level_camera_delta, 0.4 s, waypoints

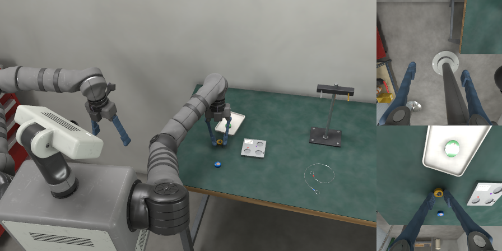R 0 1155 1070, -2 96 -29, 100 1 -3, 24. L -388 963 958, 0 100 0, 89 0 -46, 124. Camera 1180, -8 70 71, 99 11 0

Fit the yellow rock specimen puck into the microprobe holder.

R531465495500477500495 L500500500500500500500
